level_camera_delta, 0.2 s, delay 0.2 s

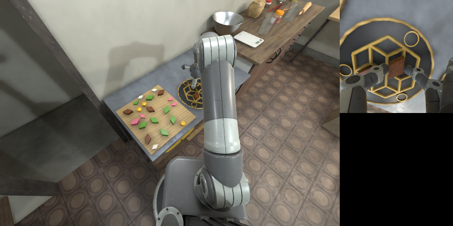R 179 720 713, 1 100 5, 27 -5 96, 32, tips 0 -29 176, 30 117 164, 0 26 178, -30 114 166. Camera 784, 0 84 54, 100 0 0

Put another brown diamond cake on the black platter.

R499501500500500500485t500502500i500501499m500496499r500500500
